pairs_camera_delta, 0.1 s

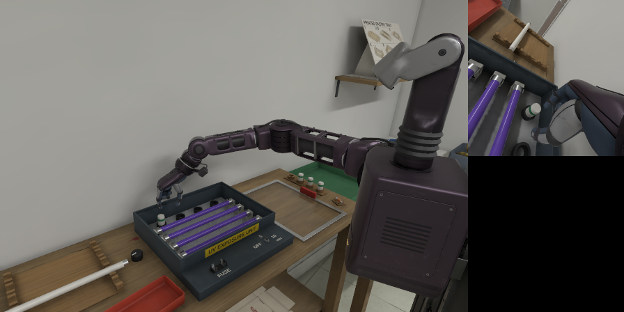R -201 152 950, -4 93 37, -93 10 -35, 22, tips 12 17 104, 13 66 106, 5 37 62, -9 34 55, -18 33 50. Base. Camera 591, 4 -93 -38

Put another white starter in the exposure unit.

position x=+36 y=-16 z=+20 rotation rx=-0.2 ry=+3.7 rz=+1.5 grip=-1 thumb thumb_x=+0 thumb_y=+0 thumb_z=+0 index index_x=+0 index_y=-4 index_z=-1 middle middle_x=+0 middle_y=+0 middle_z=-1 little little_x=+0 little_y=+0 little_z=+0 | base forward=+0 left=+0 turn_left=+0.0
